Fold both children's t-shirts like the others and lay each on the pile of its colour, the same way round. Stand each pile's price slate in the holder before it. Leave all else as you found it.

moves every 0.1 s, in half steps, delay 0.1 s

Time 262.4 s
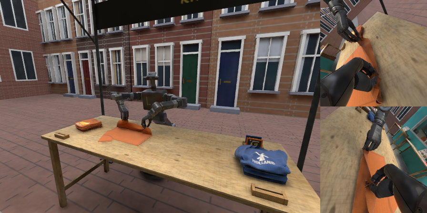C513 R415610583500600501565501424000t517544622i520560626m504558624r488554621l472556609e366568670 L470622562501600500594499465000t517454621i522439625m504440624r488443621l473441609e551570598

R476528452500496500500e531518464 L489510478500496500500
R478532455500496500500e531522468 L491510481
R481534461498494500500 L492510483
R480534467 L492512485500498500500
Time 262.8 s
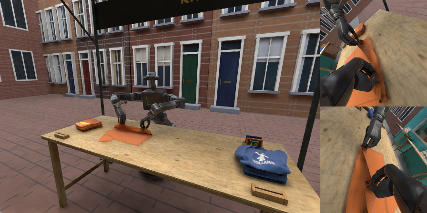C513 R410618572500600501568501427000t517544622i520560626m504558624r488554621l472556609e372572664 L467625557501600500594499467000t517454621i522439625m504440624r488443621l473441609e547572597

R484530471500496500500 L492510487
R485528474 L493510489498496500500
R487528478498498500500 L495512489
R488530482498498502500 L497514492500496500500
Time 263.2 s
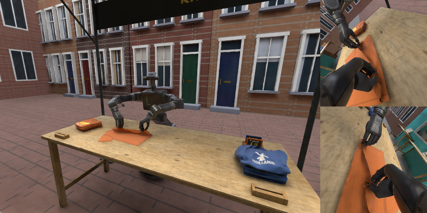C513 R407624567500600501569501428000t517544622i520560626m504558624r488554621l472556609e378576659 L466628554501600500595499469000t517454621i522439625m504440624r488443621l473441609e544574596

R490528484 L497514492
R492526487500496500500 L497512494
R491524491 L497510495498498500500
R493520493 L496508497
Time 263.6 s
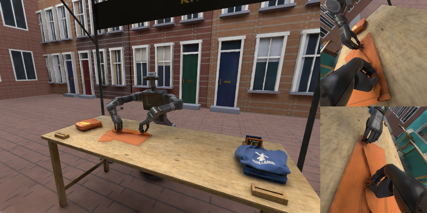C513 R405629564500600501571501429000t517544622i520560626m504558624r488554621l472556609e383580656 L466630552501600500596499471000t517454621i522439625m504440624r488443621l473441609e542575596

R496512497 L498506500
R498504502
Lm501505499
hold
hold
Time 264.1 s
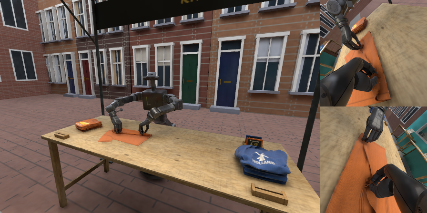C513 R405631563500600501571501429000t517544622i520560626m504559624r488554621l472556609e384581655 L465631552501600499596499471000t517454621i522439625m504440625r488444621l473442609e542576596

Lt500488495m500505498r500501500l500501500
hold
R498496502
hold
Lt501487495
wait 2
Li499513495r500501500l500501500
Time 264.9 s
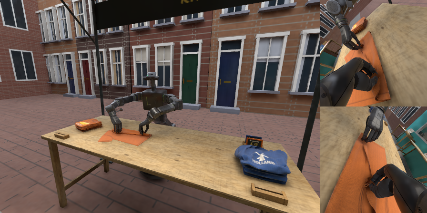C513 R405631563500600501571501429000t517544622i520560626m504559624r488554621l472556609e384581655 L465631552501600500596499471000t517454621i522438626m504440625r488445621l473443609e542576596

L500496502t500489495i499512496
L500494500502498502500t499498499i499508498m500503499r500498500l500498500
L498492498t498511502i499501499m500498500r500493500l500493500
L499494496t498519503i499495500m500494500r500490500l500492500
L497492495t498515503i500497500m500496501r500494500l500493500
L495490495t499514501i500492500m500493500r500492500l500491500
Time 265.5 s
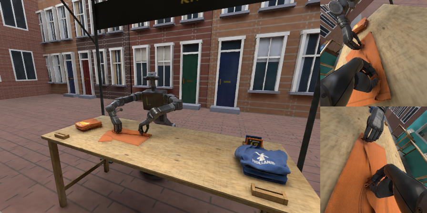C513 R405631563500600501571501429000t517544622i520560626m504558624r488554621l472556609e384581655 L465631551500600500596500472015t515467624i521437625m504437625r488437621l473436609e541576595

Rm500495499 L493486491t500504500i500498500m500497500r500496500l500495500
L492484487t500507500i500493500m500493500r500492500l500492500
L490476484500498500500t501502500i500498500m500498500r500497500l500498500
Rt501515494l500499500 L491466481500494500500t500507500i500493500m500493500r500493500l500493500
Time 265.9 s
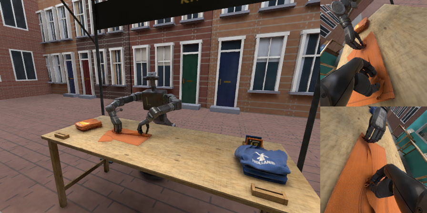C513 R405631563500600501571501429000t517544622i520560626m504558625r488554621l472556609e384581655 L464628548500600501596500472032t515477624i521430625m504430625r488429621l473427609e537575595

R501492506 L491458481500490500500t500509500i500491500m500491500r500491500l500491500
R505484511 L494450483498486500500e484472500
R506474517i500485495m500495498r500499500 L497452490498482500500
R507470521498502500500 L505462497500482500500
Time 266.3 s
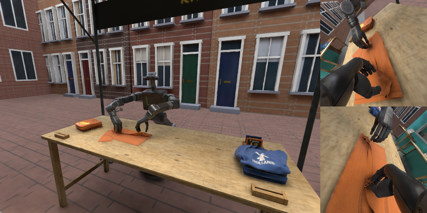C513 R405629564500600501571501429000t517544622i520560626m504558625r488554621l472555609e382579656 L462620544500600500598500479048t515484624i521422625m504421625r488421621l473419609e535570595

R509468523 L508476503500484500500
R509466523500502500500t500516493l500499500e478478515 L506478503500484500500
R511462526500502500500 L506478503500484500500
R512460530500504500500 L507480505500484500500
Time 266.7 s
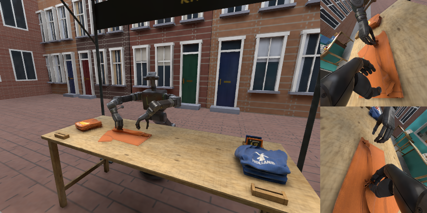C513 R407622568500600500570501428000t517544622i522560626m504557625r488553621l472554609e376575660 L464614544500600501600500493049t515485624i521421625m504421625r488420621l473418609e540568596

R512458532 L508478503500484500500
R513454534500502500500i499485495 L507480505500484500500
R515452534 L508480503498484500500
R515450536500502500500m500495498r500499500 L508480503498484500500
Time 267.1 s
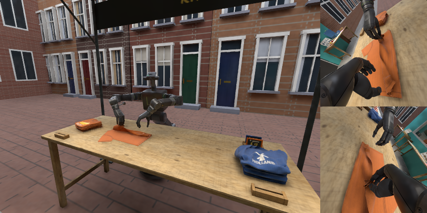C513 R410613575500600500568500427000t517544622i522559626m504557625r488553621l472554609e371571665 L465611544500600500600500504049t515485624i521421625m504421625r488420621l473418609e544565597

R517452539 L506478503500484500500
R517458541500502500500e481472524 L506480503500484500500e511482508
R518468543500504498500m501495498 L506478503500484500500
R518480545 L508478503500484500500
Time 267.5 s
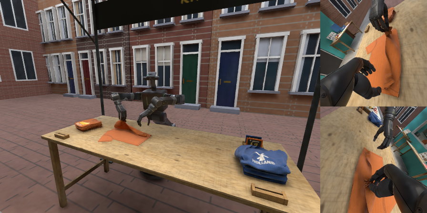C513 R413605582500600500567500426000t517544622i522559626m504557625r488552621l472554609e367565671 L467607544500600500599500516049t515485624i521421625m504421625r488420621l473418609e547562598

R520492547i498485494 L507478505500484500500
R521500549500502500500 L508480503500484500500
R521506549 L506482503500488500500
R522510547e485496522
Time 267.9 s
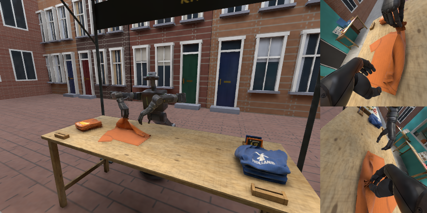C513 R418605592500600500566500425000t517544622i521559626m505557625r488552621l472554609e362564676 L468603544500600501597500526049t515485624i521421625m504421625r488420621l473418609e550559599

R518514543e487496520
R515516538500502500500
R514522532
R512526528
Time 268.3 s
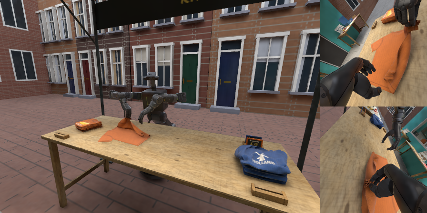C513 R421609600500600500565500424000t517544622i521559626m505557625r488552621l472554609e359564681 L468603544500600501596500527049t515485624i521421625m504421625r488420621l473418609e550559599

R509528521
R507528519
R504520515
R501508508
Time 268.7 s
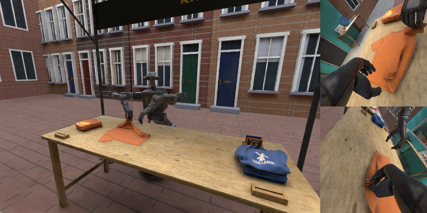C513 R423615603500600500565500424000t517544622i521559626m505557625r488552621l472554609e358566682 L468603544500600501596500527049t515485624i521421625m504421625r488420621l473418609e550559599

hold
R502498502
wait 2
R500498502
R501500506
R504504513
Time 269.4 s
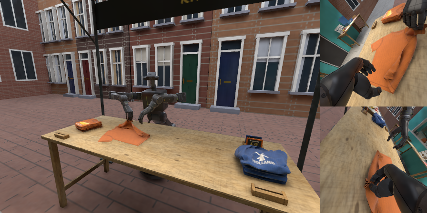C513 R423615603500600500565500424000t517544622i521559626m505557625r488552621l472554609e358567682 L468603544500600500596500526049t515485624i521421625m504421625r488420621l473418609e550559599

R507508521500502500500
R511510526500504500500
R512512530500504500500
R512514532500504500500
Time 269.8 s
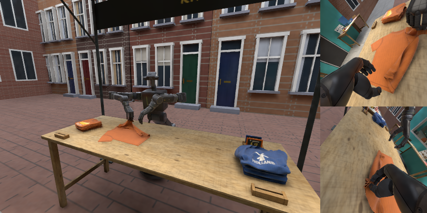C513 R425617608500600500563500423000t517544622i521559626m505557625r488552621l472554609e357567684 L468603544500600500596500526049t515485624i521421625m504421625r488420621l473418609e550559599

R511518534e492500513
R513520536500504498500
R513518536500504498500
R513520536500504500500
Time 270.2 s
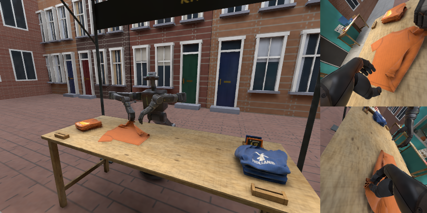C513 R427622615500600500561500421000t517544622i521559626m505557625r488552621l472554609e355568687 L468603544500600501596500527049t515485624i521421625m504421625r488420621l473418609e550559599

R513520534
R513522534500504500500
R512520532
R510520530
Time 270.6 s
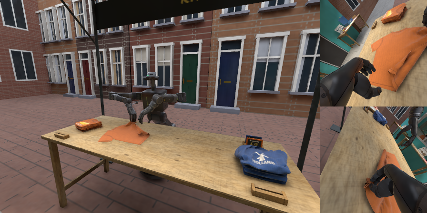C513 R430626621500600500559500420000t517544622i521559626m505557625r488552621l472554609e354570689 L468603544500600500596500527049t515485624i521421625m504421625r488420621l473418609e550559599

R509518525502502500500
R507516521
R506510517500502500500
hold
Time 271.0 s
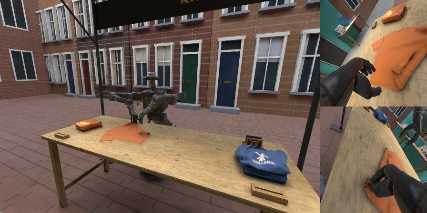C513 R432630625500600501558500419000t517544622i521559626m505557625r488552621l472554609e353572690 L468603544500600501596500527049t515485624i521421625m504421625r488420621l473418609e550559599

hold
hold
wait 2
R502500500
hold
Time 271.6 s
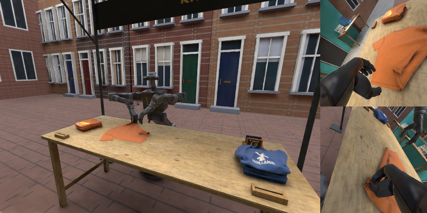C513 R432630625500600500558500419000t517544622i521559626m505557625r488552621l472554609e353572690 L468603544500600500596500526049t515485624i521421625m504421625r488420621l473418609e550559599

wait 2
R499500504t501515494i499486495m500495498 Lt500499500i500501500m500501500r500501500l500501500
R499502504498500502500t500506498i499491497m500498499r500503501l500503500
Rt499491501i500502499m499505500r500510500l500510500
R502502502t498491501i500500499m500502500r500507500l500507500
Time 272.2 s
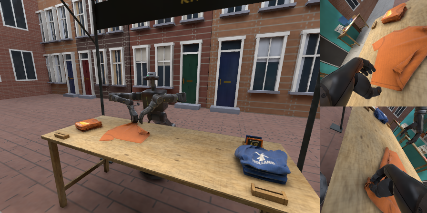C513 R432631626499600500558500419002t516542623i521559626m504558625r488555622l472557609e353573690 L468603544500600500596500526048t515484624i521422625m504422625r488421621l473419609e550559599

Rt498485501i500506499m500507500r500509500l500508500
Rt499484501i500511500m500511500r500511500l500510500
Rt500489500m500510500r500511500l500510500
Rt500494500
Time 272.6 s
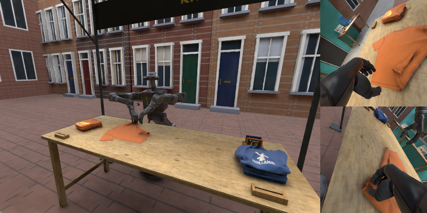C513 R432631626499600500558500419026t515526624i521567625m504567625r488566621l472568609e353573690 L468603544500600500596500527048t515484624i521422625m504422625r488421621l473419609e550559599

hold
R500496502t500498500i500502500m500502500r500502500l500503500
R500494502t500495500i500505500m500505500r500505500l500506500
R500492502t500497500i500503500m500503500r500503500l500503500e500490500 L500498502500498500500
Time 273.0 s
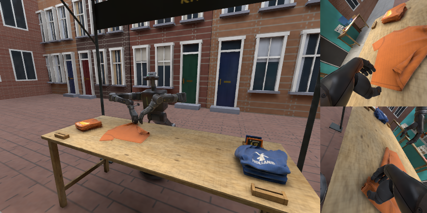C513 R432631626499600500558500419036t515522624i521572625m504572625r488573621l472575609e353573690 L468603544500600500596500527048t515484624i521422625m504422625r488421621l473419609e550559599

R500486502t500493500i500507500m500507500r500507500l500507500 L502498502500494500500
R500478502t500497500i500502500m500502500r500502500l501503500 L504496503500492500500
R500464502t500493500i500507500m500507500r500507500l501506500 L506496503498488500500
R500458500500502500500t500498500i500502500m500502500r500502500l500502500 L506498503498486500500
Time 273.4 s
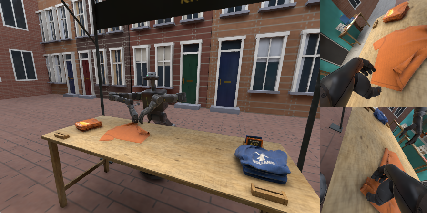C513 R432627626499600500558500419047t515516624i521578625m504578625r488578621l473581609e353570690 L469603544500600500595500532048t515484624i521422625m504422625r488421621l473419609e552558599

R501462492498512500500t500493500i500507500m500507500r500507500l500506500 L506498503500484500500
R502472482496524499500t501498500i500502500m500502500r500502500l500502500 L508498501500482500500t500501500
R503482476496530499500t501493500i500507500m500507500r500507500l500507500 L508498501500480500500
R504482474494530499500t500498500i500501500m500501500r500502500l500501500 L508498501500480500500e509482507
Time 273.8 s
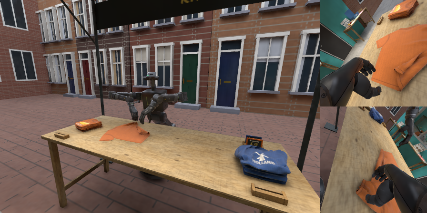C513 R432621623500600498549499413056t515511624i521583625m504583625r488583621l472585609e355567688 L470603544500600500591500542048t515485624i521422625m504422625r488421621l473419609e554557601

R503482476494530499500t500494500i500505500m500505500r500505500l501502500 L508496501500480500500e507484507
R501480478494530499500t500498500i500501500m500501500r500501500l501500500 L508494501500478500500e507484505
R501482478496530499500t500496500i500504500m500504500r500504500l499506498 L510498503500478500500
R501482476496530499500t500498500i500502500m500502500r500502500l499504499 L510498501498478500500i500499500m500499500r500499500l500499500
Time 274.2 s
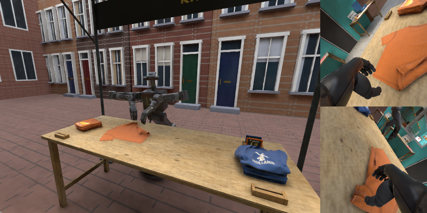C513 R432617617500600495527495404066t515506624i521587625m504587625r488588622l473589609e357565683 L472603544500600500582500557048t515485624i521422625m504422625r488421621l473419609e556554602

R503482476494528499500t500497500i500503500m500503500r500503500l499504499 L508498501498478500500
R503482476494528499500l500503499e520482473 L508496501500478500500
R503482476494530499500t500498500i500502500m500503500r500502500l500503499e525480469 L508498503500480498500
R501482476496530499500t500498500i500502500r500502500e527486467 L508496503500480500500
